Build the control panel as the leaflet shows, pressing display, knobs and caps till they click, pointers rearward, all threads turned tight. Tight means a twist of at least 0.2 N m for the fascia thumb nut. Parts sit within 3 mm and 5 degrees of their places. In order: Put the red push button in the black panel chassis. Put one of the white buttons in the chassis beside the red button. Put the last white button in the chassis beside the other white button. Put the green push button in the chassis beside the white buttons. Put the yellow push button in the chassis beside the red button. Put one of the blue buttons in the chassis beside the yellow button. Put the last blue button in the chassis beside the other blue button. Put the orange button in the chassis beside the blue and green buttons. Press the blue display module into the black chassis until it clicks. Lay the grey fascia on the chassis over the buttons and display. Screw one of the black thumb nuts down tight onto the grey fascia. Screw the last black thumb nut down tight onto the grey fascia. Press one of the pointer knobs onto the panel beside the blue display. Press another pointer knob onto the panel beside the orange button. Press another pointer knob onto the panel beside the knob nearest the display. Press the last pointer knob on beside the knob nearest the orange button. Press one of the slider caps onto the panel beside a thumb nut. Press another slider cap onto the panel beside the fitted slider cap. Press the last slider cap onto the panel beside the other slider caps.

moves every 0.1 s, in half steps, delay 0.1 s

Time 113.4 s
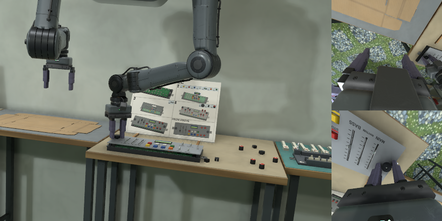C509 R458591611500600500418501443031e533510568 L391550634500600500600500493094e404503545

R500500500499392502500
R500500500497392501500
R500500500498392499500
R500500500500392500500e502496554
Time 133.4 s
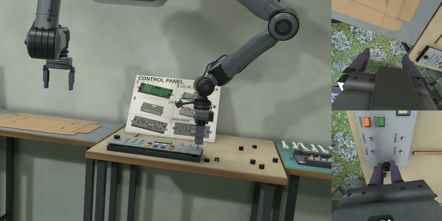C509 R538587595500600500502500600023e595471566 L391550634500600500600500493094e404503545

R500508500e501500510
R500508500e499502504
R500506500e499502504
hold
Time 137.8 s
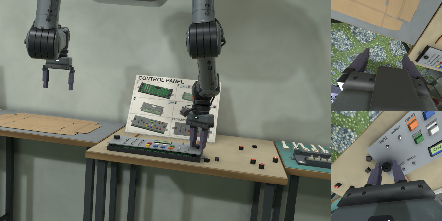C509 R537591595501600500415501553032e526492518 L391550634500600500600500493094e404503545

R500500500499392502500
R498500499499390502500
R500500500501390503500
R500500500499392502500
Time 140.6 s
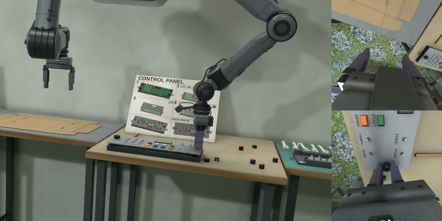C509 R538591596500600500502500600023e595472571 L391550634500600500600500493094e404503545

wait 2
R501500498500548500500
R499500497500594500500
R501500498500608500500
R501500498500608500500e492510468
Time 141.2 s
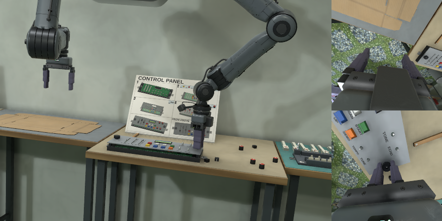C509 R538591596500600500537500593023e595473569 L391550634500600500600500493094e404503545

R500500500500610500500
R500500500500610500500
R500500500500610500500
R500500500500610500500
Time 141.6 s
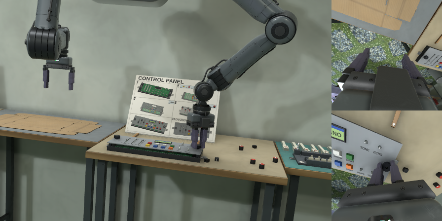C509 R538591595500600500597500524023e593475562 L391550634500600500600500493094e404504545

R500498500500610500500
R500498500500610500500
R501498498500608500500e479512457
R501498498500608500500
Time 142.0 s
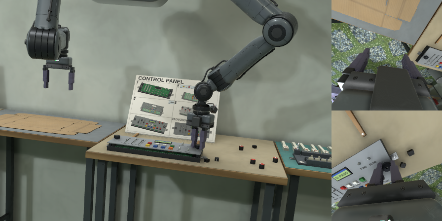C509 R537591595500600500588500452023e590477555 L391550634500600500600500493094e404504545

R501498498500610500500
R501498498500610500500
R501498498500610500500
R501498498500610500500e448520441
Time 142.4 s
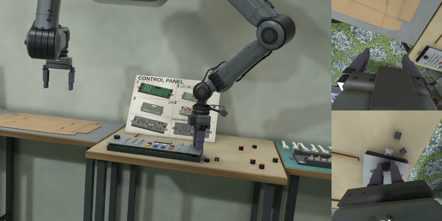C509 R537591596500600500523500403023e584480545 L391550634500600500600500493094e404503545

R501498498500608500500
R501498498500608500500
R501498498500610500500
R501498498500610500500
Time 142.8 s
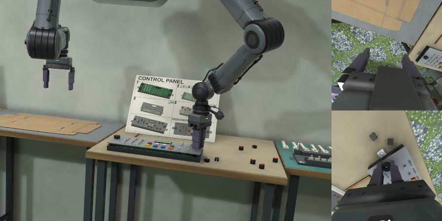C509 R537591596500600500434500425023e571485532 L391550634500600500600500493094e404503545

R501498498500610500500e395522448
R501498498500608500500
R501498498500608500500
R501498498500610500500
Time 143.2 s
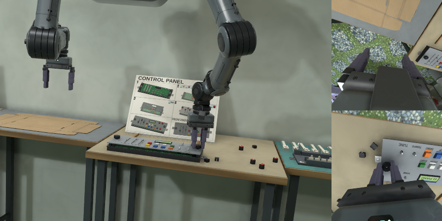C509 R538591596500600500401500489023e549489521 L391550634500600500600500493094e404503545

R501498498500610500500
R499498497500602500510
R499498497500562500509
R499498497500520500500
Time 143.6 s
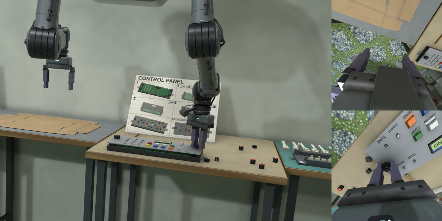C509 R538591596500600500428500570023e525492518 L391550634500600500600500493094e404503545

hold
R498498503
hold
R499500504500492500500
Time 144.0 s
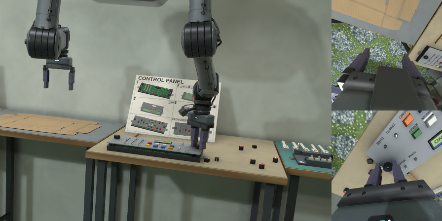C509 R538591595500600500431500572032e522492518 L391550634500600500600500493094e404503545

R501500503500452500500
R499500502500410500500
R503500499500394500500
R501500498499392502500
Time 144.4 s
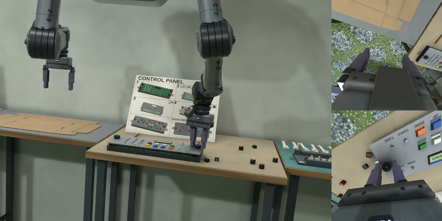C509 R538591595501600500406501534032e533491518 L391550634500600500600500493094e404503545

R497500501499390502500
R499500502500390500500
R501500498500392500500
R500500500499392502500
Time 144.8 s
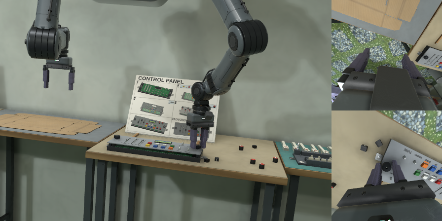C509 R538591595501600500413501451032e557488524 L391550634500600500600500493094e404503545

R500500500499392502500
R500500500499392502500
R500500500500392500500
R500500500500392500500
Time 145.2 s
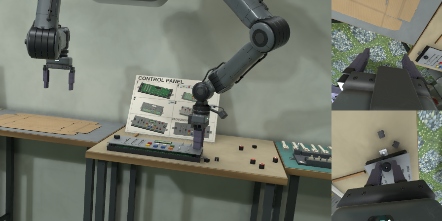C509 R538591595500600500478500402032e577483537 L391550634500600500600500493094e404503545

R500498500499392502500
R500498500499392502500
R500500500500392500500
R498500499500392500500
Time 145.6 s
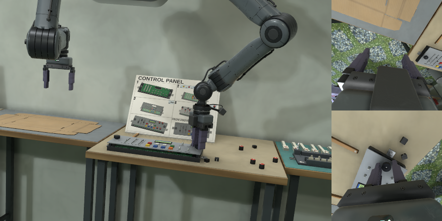C509 R538591595500600500558500419032e587478550 L391550634500600500600500493094e404503545

R500500500500390500500e518490534
R500500500499390502500
R500500500499392502500
R499500502500392500500
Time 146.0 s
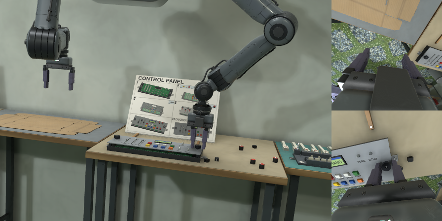C509 R538591595500600500599500490032e591476558 L391550634500600500600500493094e404504545

R500500500500390500500
R500500500500390500500
R500500500500390500500
R500500500499390502500
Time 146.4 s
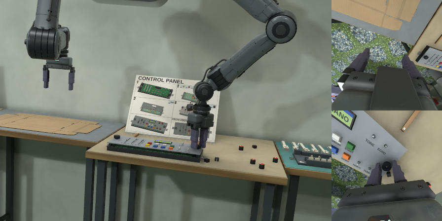C509 R538591595501600500574499568032e594474565 L391550634500600500600500493094e404504545

R500500500499392502500
R500500500500400500468
R500500500500438500500
R500500500500478500500
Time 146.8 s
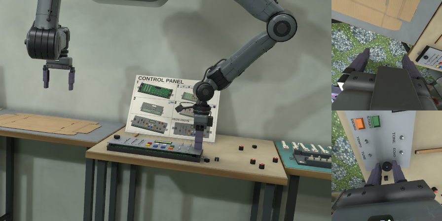C509 R538591595500600500506500600032e595472571 L391550634500600500600500493094e404504545

hold
hold
hold
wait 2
R501500498500548500500
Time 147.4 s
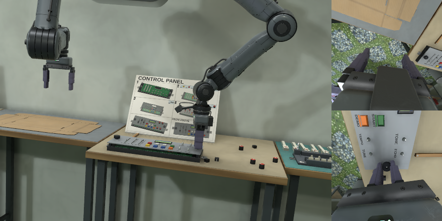C509 R538591596500600500502500600023e595472572 L391550634500600500600500493094e404504545

R501500498500594500500e493506474
R501500498500608500500
R501500498500610500500
R501500498500610500500
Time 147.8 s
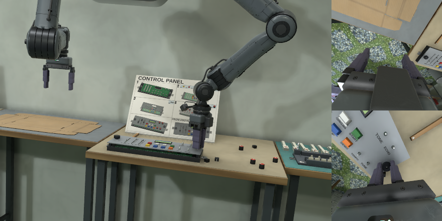C509 R538591596500600500564500577023e594473567 L391550634500600500600500493094e404503545

R501500498500610500500
R501500498500608500500
R501500498500608500500
R501500498500610500500e486512464
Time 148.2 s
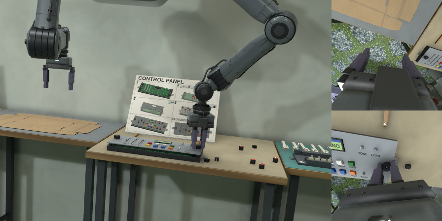C509 R537591595500600500600500504023e593475562 L391550634500600500600500493094e404503545

R501500498500610500500
R501500498500610500500
R501500498500610500500
R501500498500610500500e472514452
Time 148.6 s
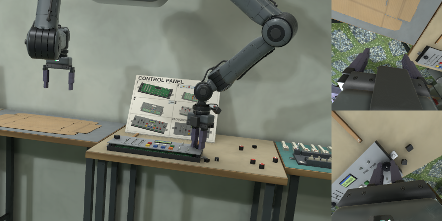C509 R537591596500600500569500427023e589477554 L391550634500600500600500493094e404503545

R501500498500610500500
R501500498500610500500
R501500498500608500500
R501500498500608500500e442522439
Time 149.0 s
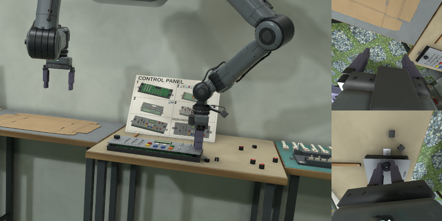C509 R537591596500600500501500400023e582481543 L391550634500600500600500493094e404503545

R501500498500610500500
R501500498500610500500
R501500498500608500500
R501498498500610500500
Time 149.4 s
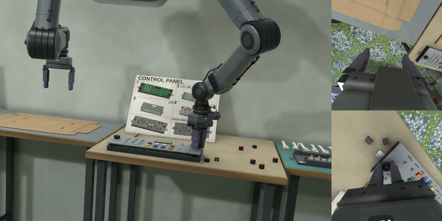C509 R537591596500600500420500440023e568486529 L391550634500600500600500493094e404504545

R501498498500610500500
R501498498500608500500
R501498498500610500500
R501498498500610500500
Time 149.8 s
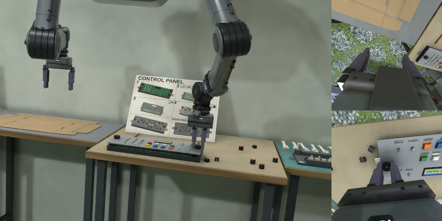C509 R538591596500600500402500521023e546490520 L391550634500600500600500493094e404504545

R501498498500602500510
R499498497500562500509
R499498497500520500500
hold
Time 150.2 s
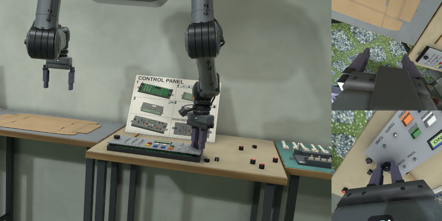C509 R538591595500600500431500572031e525492518 L391550634500600500600500493094e404503545

R498500506500492500500
R498500506500452500500
R501500503500410500500
R502500501500394500500
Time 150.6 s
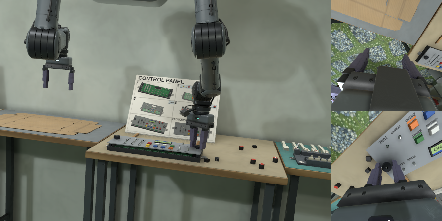C509 R537591595501600500415501553032e529492518 L391550634500600500600500493094e404503545

R499500502499390502500
R497500501499390502500
R500500500501392503500
R501500498499392502500
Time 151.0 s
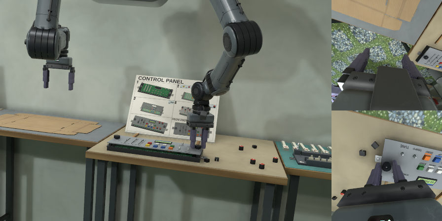C509 R537591595501600500404501471032e554489522 L391550634500600500600500493094e404504545

R500500500500392500500
R499500502500392500500
R500500500499392502500
R500500500499392502500
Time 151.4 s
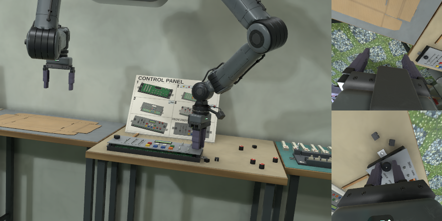C509 R538591595501600500449501414032e574484534 L391550634500600500600500493094e404504545

R500500500500392500500
R500500500500392500500
R500500500499390502500
R500498500499390502500e525486541
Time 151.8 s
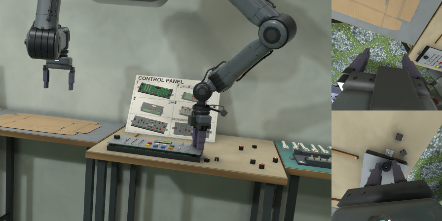C509 R538591595501600500540500408032e586479548 L391550634500600500600500493094e404504545

R500498500500392500500
R498500499500392500500
R500500500500390500500
R500500500499390502500
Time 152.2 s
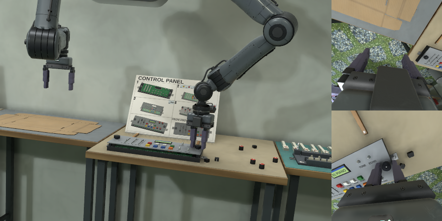C509 R538591595501600500595499469032e591476557 L391550634500600500600500493094e404503545

R500500500499392502500
R502500501500392500500
R500500500500390500500
R500500500500390500500
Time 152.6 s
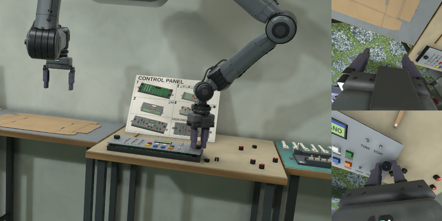C509 R538591595500600500586500550032e593474564 L391550634500600500600500493094e404503545

R500500500500390500500
R498500499499390502500
R500500500499400502468
R502500501500438500500
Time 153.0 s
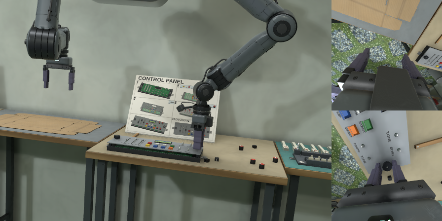C509 R538591595500600500520500598032e595473570 L391550634500600500600500493094e404503545

R500500500500478500500
hold
hold
hold
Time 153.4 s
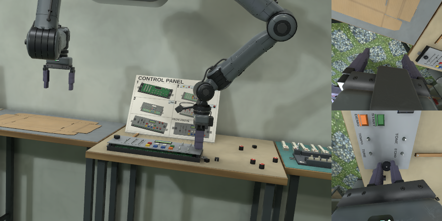C509 R538591596500600500502500600023e595472572 L391550634500600500600500493094e404503545

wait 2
R498500499500548500500
R498500499500594500500e493508474
R498500499500608500500
R498500499500610500500
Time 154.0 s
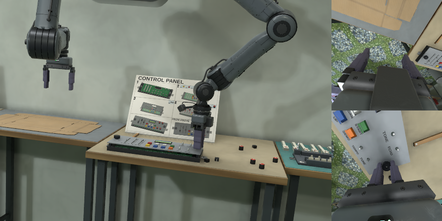C509 R538591595500600500546500589023e595473569 L391550634500600500600500493094e404503545

R498500499500610500500
R500500500500610500500
R500500500500610500500
R500500500500610500500
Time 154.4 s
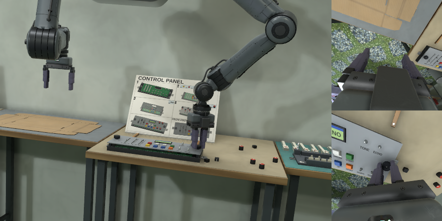C509 R538591595500600500597500524023e593474564 L391550634500600500600500493094e404503545

R500500500500610500500e486510464
R502500501500610500500
R502500501500608500500
R502500501500608500500
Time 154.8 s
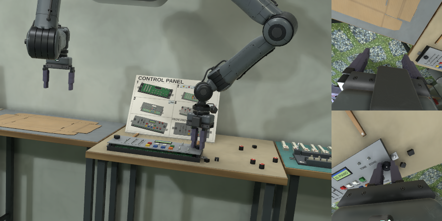C509 R537591595500600500582500443023e590477556 L391550634500600500600500493094e404503545

R502500501500610500500e474514453
R503500499500610500500
R503500499500608500500
R503500499500608500500
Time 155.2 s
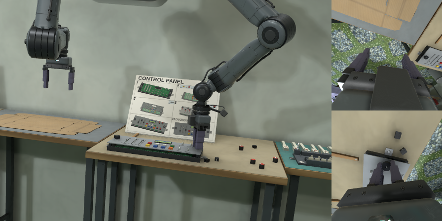C509 R537591596500600500512500401023e585480546 L391550634500600500600500493094e404503545

R503500499498610499500e446522440
R503500499498610499500
R501500498498608499500
R502500497500608500500
